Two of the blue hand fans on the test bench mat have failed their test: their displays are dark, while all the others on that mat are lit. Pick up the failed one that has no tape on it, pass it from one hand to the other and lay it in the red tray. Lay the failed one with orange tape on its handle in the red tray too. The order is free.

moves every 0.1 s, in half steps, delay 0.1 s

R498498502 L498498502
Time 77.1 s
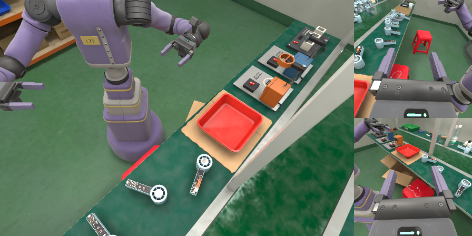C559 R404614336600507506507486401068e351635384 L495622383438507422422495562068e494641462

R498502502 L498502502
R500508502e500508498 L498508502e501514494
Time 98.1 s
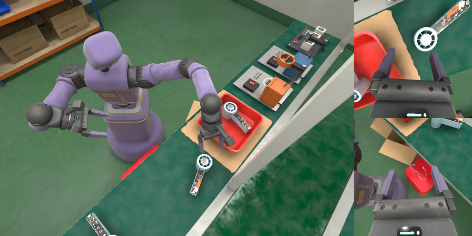C559 R443648333584553514517500401068e376665351 L532671320512591460404499471068e513641395

L477502469496516499500
L488500488
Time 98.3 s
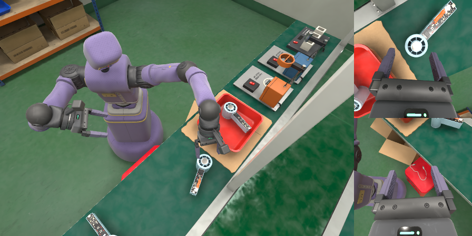C559 R443648333584553514517500401068e376665351 L529672315509590458402499479068e511641390

L494498501498502500500
L497498505
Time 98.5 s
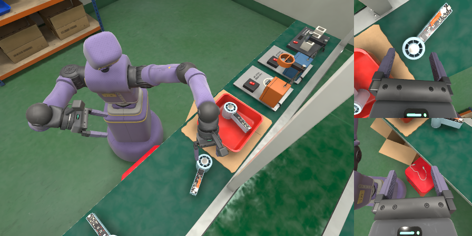C559 R443648333584553514517500401068e376665351 L529672314508590457402500480068e510641388

hold
L496514501
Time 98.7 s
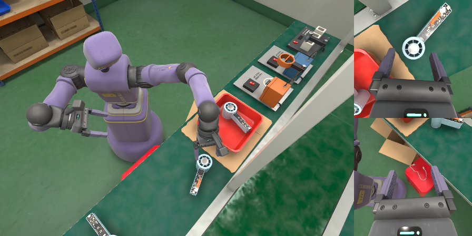C559 R443648333584553514517500401068e376665351 L529671314508590457402499480068e510641389

L495544495500498498500
L495562495
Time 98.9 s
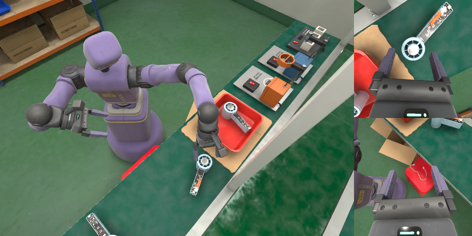C559 R443648333584553514517500401068e376665351 L528674313508590457402499480068e511641389

L496564499500498498500
L496554503
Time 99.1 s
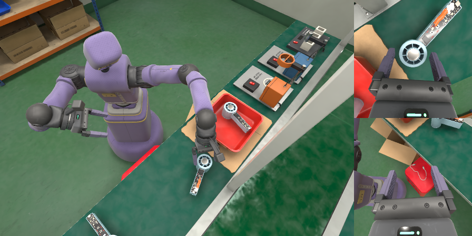C559 R443648333584553514517500401068e376665351 L528682312509590457402500479068e512643389

L497538505
L497522505500500500460
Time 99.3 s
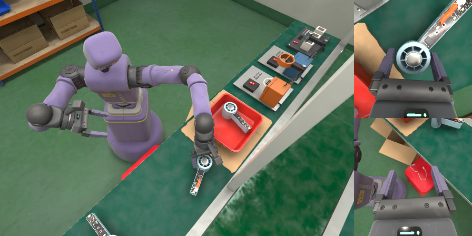C559 R443648333584553514517500401068e376665351 L528688312510590457402501479068e513645389

L496508503500500500460
L496502503500500500460
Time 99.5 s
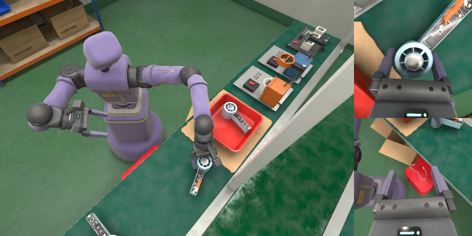C559 R443648333584553514517500401068e376665351 L528690312510590457402501479061e514646389

L497498505500500500460
L497498505500500500490
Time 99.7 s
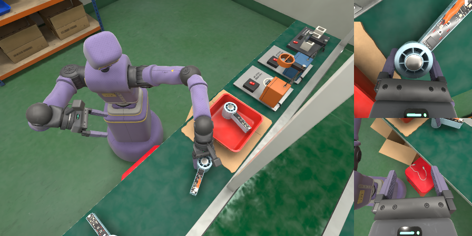C559 R443648333584553514517500401068e376665351 L528690312510590457402501479057e514646389

L497498505500500500490
L497498505500500500490
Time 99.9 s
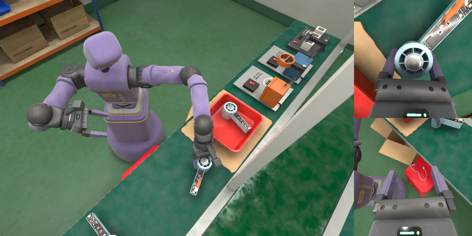C559 R443648333584553514517500401068e376665351 L528690312510590457402501479057e514646389

hold
hold
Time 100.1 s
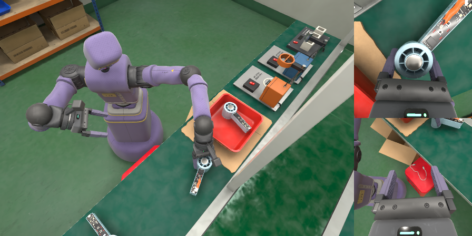C559 R443648333584553514517500401068e376665351 L528690312510590457402501479057e514646389

hold
hold
